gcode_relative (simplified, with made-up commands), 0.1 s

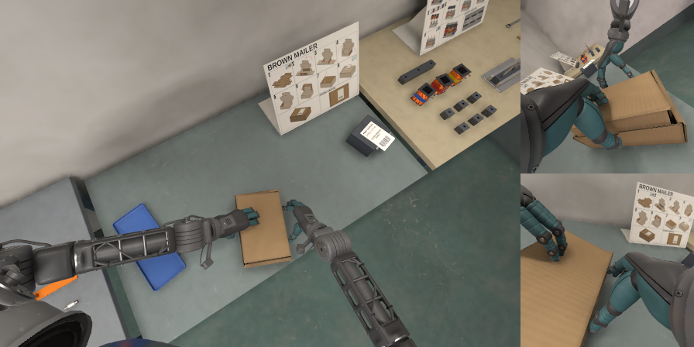R 398 8 855, -20 31 -93, 84 54 0, 96, tips 15 -10 124, 21 103 125, 4 105 125, -13 105 122. L 308 133 894, 10 -13 -99, -81 56 -16, 78, tips 16 -3 125, 21 -94 125, 4 -97 125, -12 -95 121. Base. Head 26 69. Camera 210 24 1738, 33 16 -93, 44 -90 0

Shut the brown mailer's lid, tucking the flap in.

T1 G91 G1 X0.0 Y0.0 Z0.0 A0.0 B0.0 C0.0 S95.9
T2 G91 G1 X-3.2 Y4.4 Z-4.0 A1.3 B1.0 C-0.2 S78.3
